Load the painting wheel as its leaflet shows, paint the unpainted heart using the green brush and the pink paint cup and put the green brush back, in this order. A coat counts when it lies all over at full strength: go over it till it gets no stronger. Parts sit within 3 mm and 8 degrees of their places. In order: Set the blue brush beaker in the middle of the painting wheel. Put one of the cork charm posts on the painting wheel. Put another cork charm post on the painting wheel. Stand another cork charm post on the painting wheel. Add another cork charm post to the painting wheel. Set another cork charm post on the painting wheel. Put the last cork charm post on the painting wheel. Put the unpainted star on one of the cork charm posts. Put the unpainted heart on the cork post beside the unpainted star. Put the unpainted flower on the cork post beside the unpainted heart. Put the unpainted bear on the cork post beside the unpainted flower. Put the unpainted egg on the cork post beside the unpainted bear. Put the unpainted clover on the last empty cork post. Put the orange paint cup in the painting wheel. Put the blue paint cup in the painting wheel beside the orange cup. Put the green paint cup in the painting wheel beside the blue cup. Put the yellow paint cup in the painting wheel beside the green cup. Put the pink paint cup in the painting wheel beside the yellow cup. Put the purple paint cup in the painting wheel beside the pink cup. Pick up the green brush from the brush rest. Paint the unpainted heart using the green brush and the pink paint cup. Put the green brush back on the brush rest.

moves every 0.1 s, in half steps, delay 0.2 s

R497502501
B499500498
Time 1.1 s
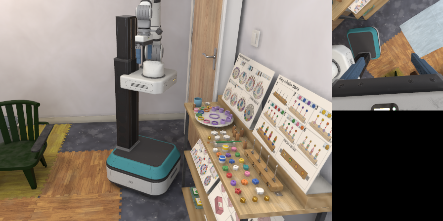C524 R472577588499600499461498408110e474485678

B498500492
B497500482
B495500469
B493500455
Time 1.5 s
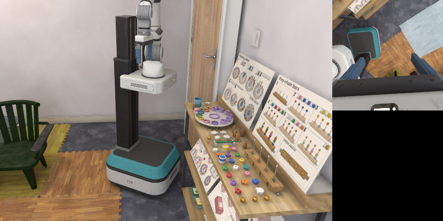C524 R472577588499600499461498408110e474485678

R491502500 B491500444
R490500502 B488500434
B486499422
B485499411
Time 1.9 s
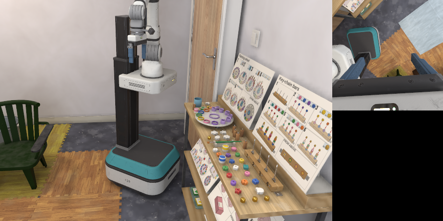C524 R461577589499600499454498411110e471485679

R493502502 B484498402
B484497392
B483497382
B483497373
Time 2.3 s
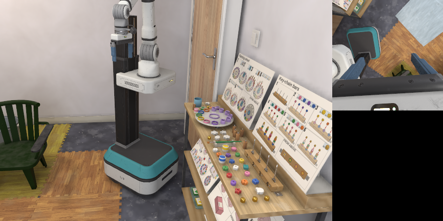C524 R440577594499600499441498419110e464485681

R494502503500502500500 B482497365
B481497360
B480497357
B480496355
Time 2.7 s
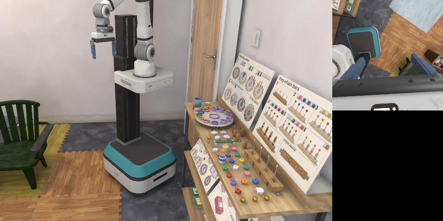C524 R413577604498600500425498434110e456485685

B479496355
B478491365
B476487367
B478494381
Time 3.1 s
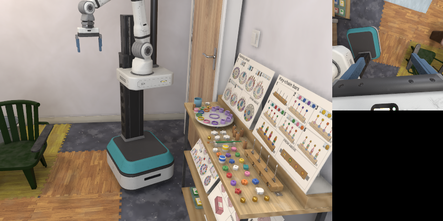C524 R388574631498600497410497456110e449486688

B481494388
B485490397
B485494407
R503498505 B485497415
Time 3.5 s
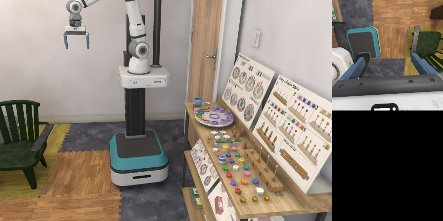C524 R363576650498600500402498480110e435486693

B488493424
B489494432
B491496443
R507496505498498501500 B494495451
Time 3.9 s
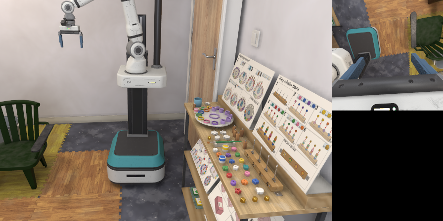C524 R351578667499600501400499496110e429486699

B496496462
R497504497 B497497475
B500496483
R497502497 B504496489
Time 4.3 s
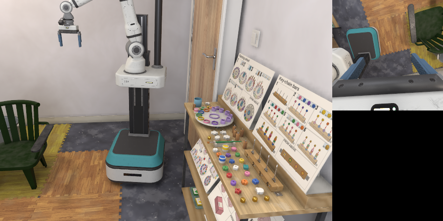C524 R347577677499600500400499504110e427486703

B509497494
R499502499 B514497497
B518497501
B522498504
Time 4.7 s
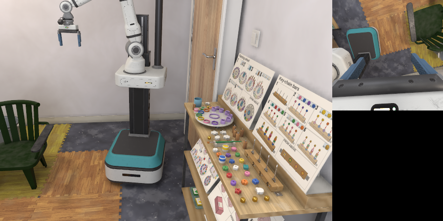C524 R346577678498600500400498506110e426486703

B526498506
B530499507
B534499508
B537499508
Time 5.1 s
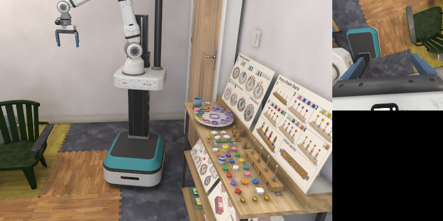C524 R345577670498600500400498508110e425486694

B540499509
B544500509
B547500509
B549500509
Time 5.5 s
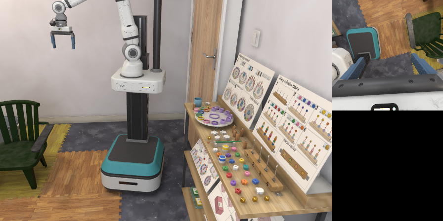C524 R343577654498600500400498508110e424486680

B552501509
B555501509
B557501509
B558502509
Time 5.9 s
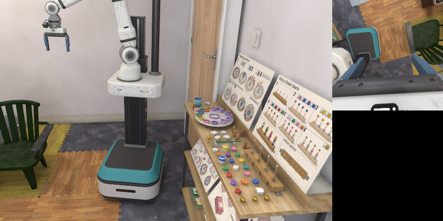C524 R342577634498600500400498508110e422486660

B560502509
B561503509
B562503508
B563503507
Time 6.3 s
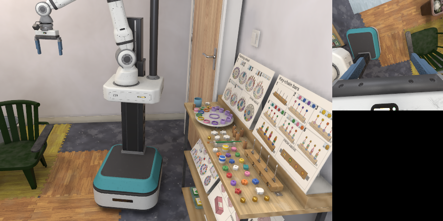C524 R340577609498600500400498507110e421486636

B564503504
B564503503
B564503501
B564503500
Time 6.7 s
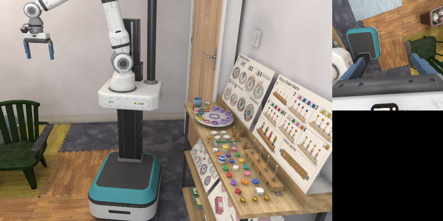C524 R339577582498600500400498506110e419486610

B563502498
B562502496
B561502495
B559502495
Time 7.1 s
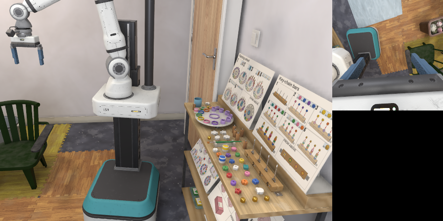C524 R338577555498600500400498505110e418486583

B557502495
B556501495
B554501495
B551501495
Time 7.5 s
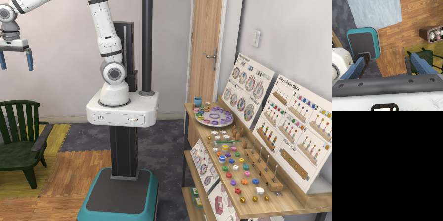C524 R336577531498600500400498505110e416486559

B548501495
B545501495
B542500495
B540500495
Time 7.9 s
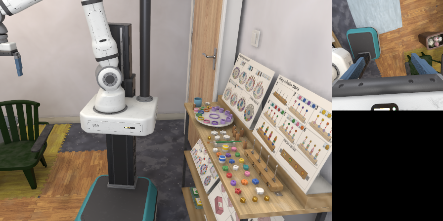C524 R336577510498600500400498505110e415486538

B536500495
B532500495
B528500495
B524500495
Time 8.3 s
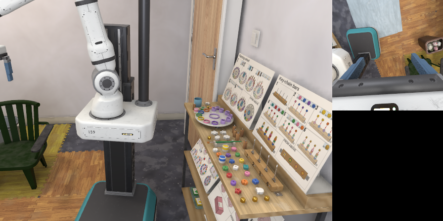C524 R335577494498600500400498505110e413487521

B520500495
B516500495
B512500495
B507500495
